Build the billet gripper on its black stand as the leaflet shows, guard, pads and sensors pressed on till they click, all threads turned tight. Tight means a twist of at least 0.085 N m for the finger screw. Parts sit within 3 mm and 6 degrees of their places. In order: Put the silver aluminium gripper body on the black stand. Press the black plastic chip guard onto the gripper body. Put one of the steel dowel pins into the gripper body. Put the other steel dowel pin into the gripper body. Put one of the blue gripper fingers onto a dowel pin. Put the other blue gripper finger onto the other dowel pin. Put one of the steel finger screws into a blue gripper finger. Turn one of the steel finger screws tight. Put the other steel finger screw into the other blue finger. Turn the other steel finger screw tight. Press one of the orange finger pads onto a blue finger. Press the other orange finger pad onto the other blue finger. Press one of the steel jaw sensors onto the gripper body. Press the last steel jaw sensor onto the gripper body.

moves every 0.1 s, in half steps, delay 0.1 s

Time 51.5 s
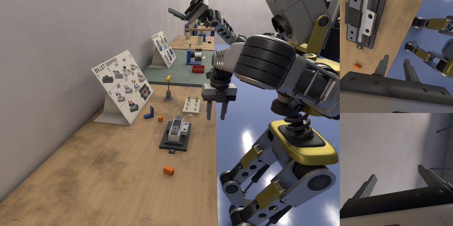C529 R506494496418461458557440444110e600553555 L541593415500600500600500500040e541522345

R530488424551490562500
R536500413552486564500
R540518406555484564500
R545536402558484561500
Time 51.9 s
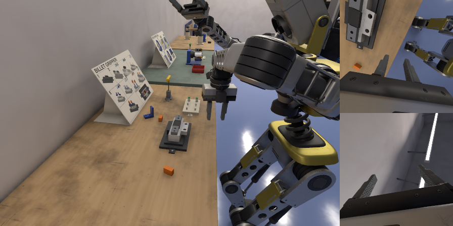C529 R512491480444449435577497436110e592556554 L542593415500600500600500500040e541522345

R545554402559482559500
R545570405561480558500
R542586413561478555500e462480489
R540598426564476552500e468472489 Le500500500
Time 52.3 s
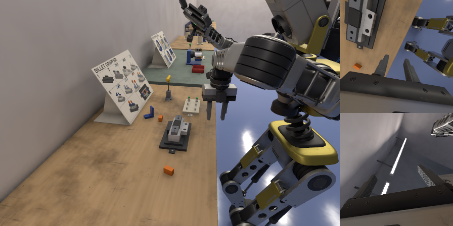C529 R521502459475464410571556458110e582555551 L541593415500600500600500500040e541522345

R535606441564476550500e469470488 Le500502500
R527614455564476547500e469470485
R520618472564476544500e472468485
R513618490564476541500e479462487
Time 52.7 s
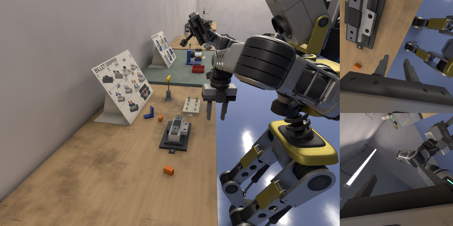C529 R529525445499505400546589504110e576549549 L542593415500600500600500500040e541522345

R507614510563476537500e481462485
R498608527563476531500e485460487
R493598539562478527500e486458486
R490586551559480524500e490462487
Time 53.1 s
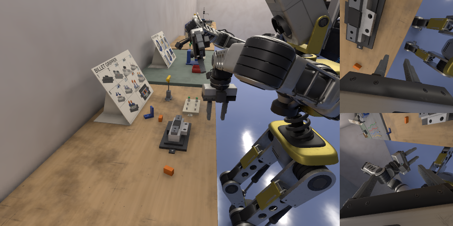C529 R530549447509551414516584551110e571541546 L542593415500600500600500500040e541522345

R487574559556482521500e495464489
R483562566555484520500e495466489
R481550570552486517500e497466489
R484540570548488512500e499470490
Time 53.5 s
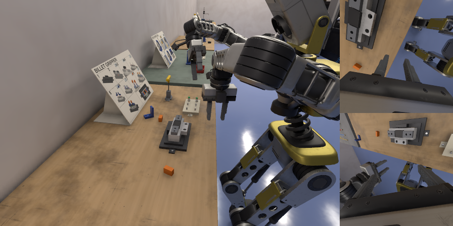C529 R527566459507582444494557582110e570533543 L541593415500600500600500500040e541522345

R486530569545490510500e497474489
R486520566541492508500e502472490
R486512560535494508500e503476492
R489506555530496505500e503482494
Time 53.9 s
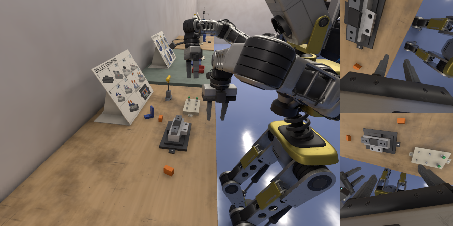C529 R524573474503597474484526595110e570527541 L542593415500600500600500500040e541522345

R492504546527496502500e500486494
R493502539523498503500e502484493
R495500530517498503500e503486494
R497498523513498502500
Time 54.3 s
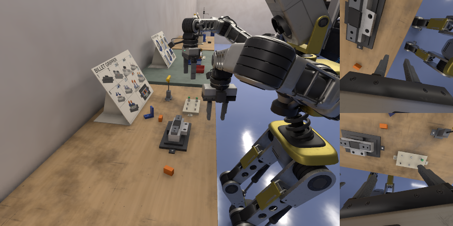C529 R522574484501600494481506598110e571524540 L541593415500600500600500500040e541522345

R498500513
hold
hold
R500500500
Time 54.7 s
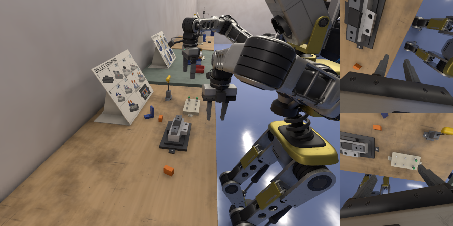C529 R522573487500600500480500598110e571523540 L541593415500600500600500500040e541522345

hold
R500502500
R500516500
R500536500500500500460
R500562500501500499460
R500580500500500500460
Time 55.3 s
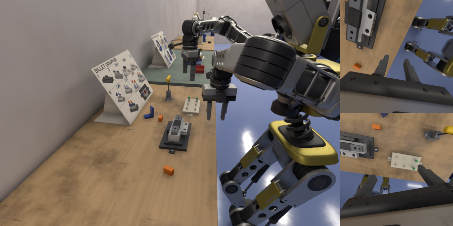C529 R521577488500600500480500598108e571524540 L542593415500600500600500500040e541522345

R500594500500502500460e490524504
R499598501500502500460
R500594500501500501485
R500588500
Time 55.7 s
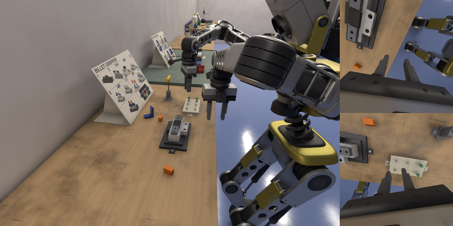C529 R521596488501600500481500598028e568530541 L542593415500600500600500500040e541522345

R500568500
R500546500
R500524500
hold
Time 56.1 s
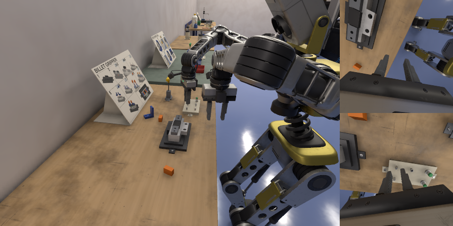C529 R521611488500600501480499598023e565535541 L541593415500600500600500500040e541522345

hold
hold
hold
R500514500
R500530500
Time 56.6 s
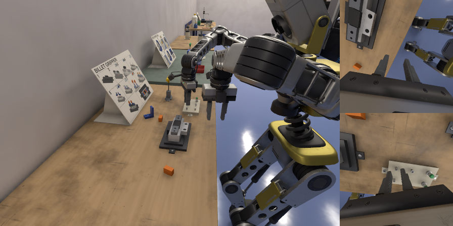C529 R521612488500600501480499598023e565536541 L542593415500600500600500500040e541522345

R500536500499500499500
R500530500
R500518500
hold
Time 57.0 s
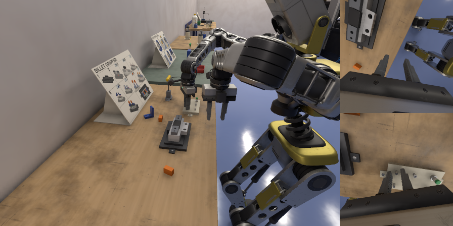C529 R521619488501600500480500598023e563538540 L541593415500600500600500500040e541522345

hold
R500500500500500500477
hold
hold
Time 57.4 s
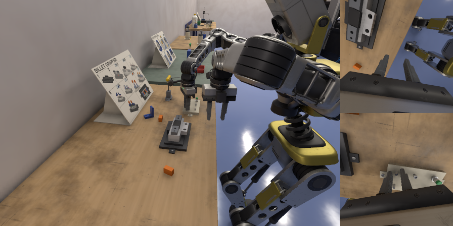C529 R521620488500600500480500598008e563539540 L541593415500600500600500500040e541522345

hold
hold
hold
R500482500 L500494483
R499462496500498500500e506480500 L502490462
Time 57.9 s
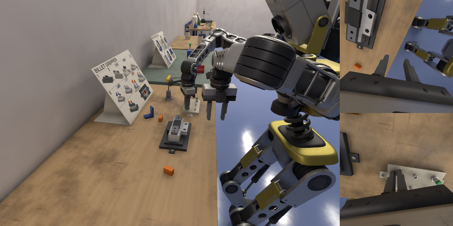C529 R521620488501600500480500598007e563539540 L541593415500600500600500500040e541522345

R495446477500494500500e495470489 L506484439
R488440456500490500500 L506480422
R479444434500488500500 L505478410
R475452422500486500500 L508478404
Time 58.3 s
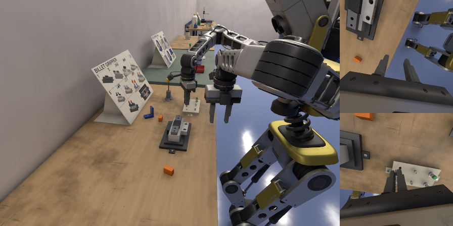C529 R520609483500600500476500597007e562534538 L542590403500600500600500500040e548522332

R474460414500486500500 L508482401
R472468410500486500500 L507488403e580528418
R473476407500486500500 L506498408e580532430
R473482407500486500500 L506506420
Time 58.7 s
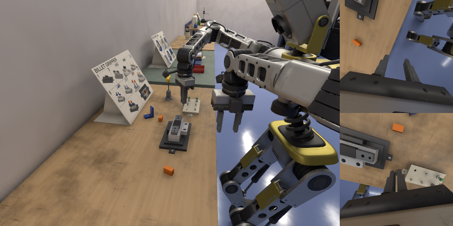C529 R515600465500600500466500594007e551528525 L544586382500600500600500500040e564528313

R474496412500488500500 L504518444
R476510423500490500500 L502524468
R484524452499492501500e477508453 L502518487
R492528477499494501500
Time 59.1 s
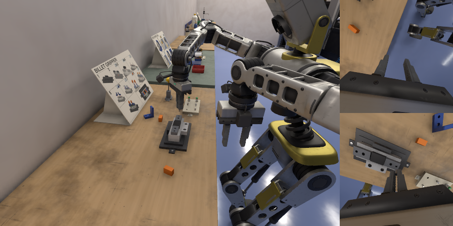C529 R509599446501600501458499591007e541528508 L545589369500600500600500500040e575535304

R497518494
hold
hold
R500500500
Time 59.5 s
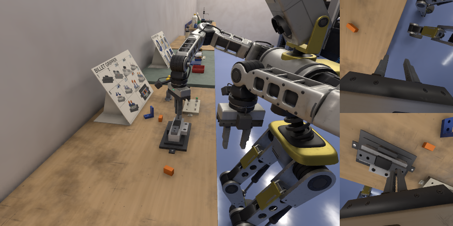C529 R508603443500600501456500590007e540529505 L545590369500600500600500500040e575536304

hold
R500502500
R500504500
R501506501
R500506500
R500510500
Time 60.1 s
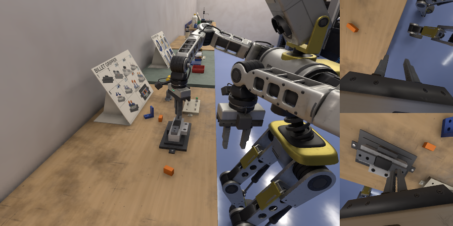C529 R508604443500600501456500590007e540530505 L545590369500600500600500500040e575536304

R500512500
hold
hold
hold
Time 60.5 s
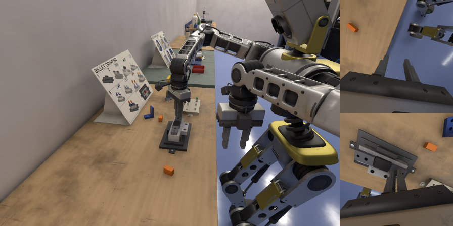C529 R508606443500600501456500590007e539531505 L545590369500600500600500500040e575536304

R500508500
R500514500
R500516500
R500512500
R500508500
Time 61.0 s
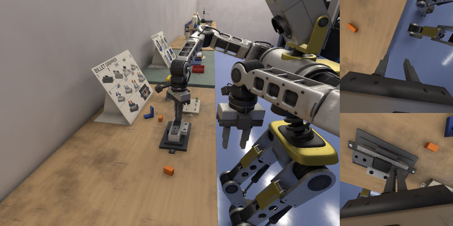C529 R508608443500600501455500590007e539532505 L545590369500600500600500500040e575536304

hold
hold
R500508500499500499513
hold
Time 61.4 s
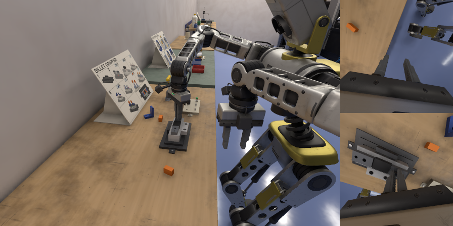C529 R508608443500600501456500590009e539532505 L545590369500600500600500500040e575536304

R499506501500500500500
hold
R499496501 L497500500
R499478501
R507464513500504500500
